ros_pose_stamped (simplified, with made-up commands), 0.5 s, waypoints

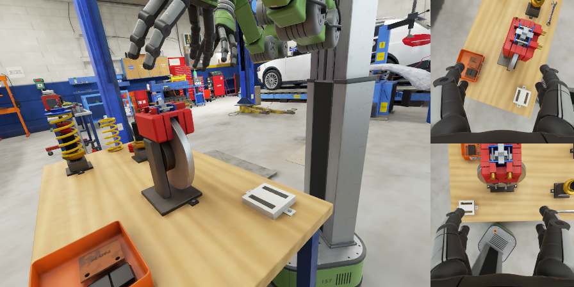R 394 169 368, 34 25 -91, 58 -81 0, 126, tips 18 -74 147, 18 73 147, -18 74 147, -18 -74 147. L 476 437 372, 43 -32 -85, -61 -79 -1, 126, tips 18 74 147, 18 -74 146, -18 -74 146, -18 74 146. Base. Camera 430 839 331, -2 -95 -32, -99 6 -11
right_pose: {position: {x: 0.3939, y: 0.1695, z: 0.3684}, orientation: {x: -0.930, y: -0.299, z: -0.205, w: 0.066}}
right_gripper: {position: 0.1261}
right_thumb: {thumb_x: 0.0183, thumb_y: -0.0739, thumb_z: 0.1467}
right_index: {index_x: 0.0184, index_y: 0.0733, index_z: 0.1469}
right_middle: {middle_x: -0.0184, middle_y: 0.0737, middle_z: 0.1469}
right_ring: {ring_x: -0.0184, ring_y: -0.0737, ring_z: 0.1468}
left_pose: {position: {x: 0.4756, y: 0.4366, z: 0.3721}, orientation: {x: 0.910, y: -0.309, z: 0.264, w: 0.086}}
left_gripper: {position: 0.1261}
left_thumb: {thumb_x: 0.0184, thumb_y: 0.0738, thumb_z: 0.1467}
left_index: {index_x: 0.0184, index_y: -0.0738, index_z: 0.1464}
left_middle: {middle_x: -0.0184, middle_y: -0.0739, middle_z: 0.1460}
left_ring: {ring_x: -0.0184, ring_y: 0.0739, ring_z: 0.1460}
base: {forward: 0.0000, left: 0.0000, turn_left: 0.000}

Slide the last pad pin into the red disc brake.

finished: true
